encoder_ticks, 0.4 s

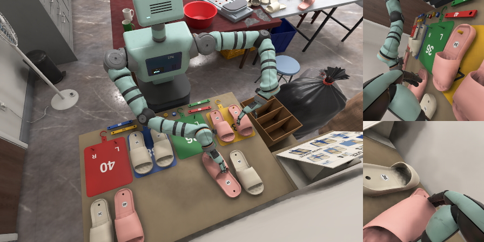R joints 70 2 -48 58 31 -70 69, 629 114 851, 20 6 -98, 94 26 20, 81, tips 14 -12 103, 17 91 103, 4 79 105. L joints 38 92 -39 105 140 -53 -76, 479 346 926, 42 -1 -91, -1 100 -1, 81, tips 13 15 101, 18 -93 102, 4 -94 103. Torso joints 222. Base. Camera 804 -139 1715, -48 16 -86, 32 95 0
2841,2070,1505,2708,2401,1246,2834,81,14,-12,103,17,91,103,4,79,105,2476,3098,1608,3245,3637,1443,1178,81,13,15,101,18,-93,102,4,-94,103,222,0,0,2048

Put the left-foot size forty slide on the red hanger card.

2824,2203,1489,2774,2584,1390,2545,69,14,22,106,17,68,107,4,71,105,2475,3100,1609,3246,3639,1443,1177,81,13,15,101,18,-94,102,4,-95,102,222,0,0,2048
